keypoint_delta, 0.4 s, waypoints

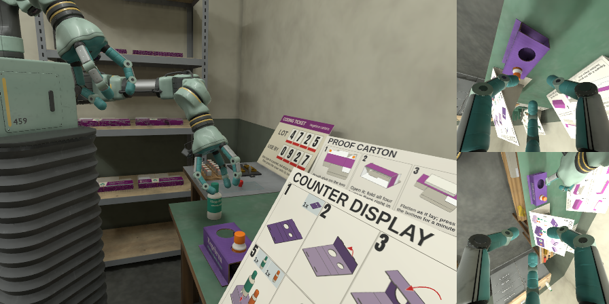R -226 23 578, 52 85 -9, 80 -52 -30, 54, tips 0 -35 146, 30 17 146, -30 17 147. L -3 240 692, 38 87 -30, 18 25 95, 54, tips 0 35 147, 30 -18 147, -30 -17 147. Base. Camera 413, 1 22 98, 100 -3 0

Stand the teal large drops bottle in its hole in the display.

R500500501497502501504497499t500500500i500500500m500500500 L453503675509496492495492486t500500500i500500500m500499500 B500500500
